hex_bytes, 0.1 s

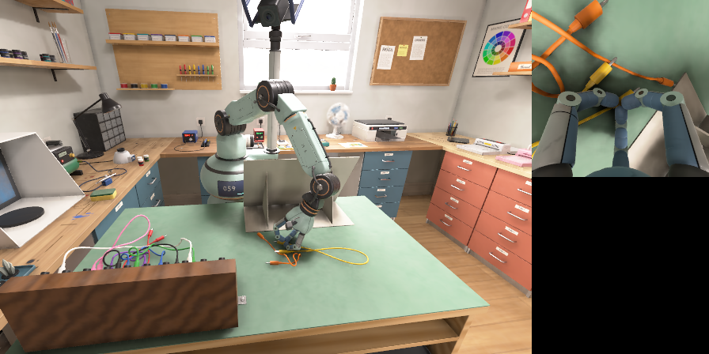R 65 514 670, -46 89 6, -34 -24 91, 7, tips 0 -12 133, 9 5 129, -10 7 133. Base. Camera 1339, 0 38 93, 100 -1 0

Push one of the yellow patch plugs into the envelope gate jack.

8028037F7800800800FFF8008117F57F47F87FF8077EF7F4800800800
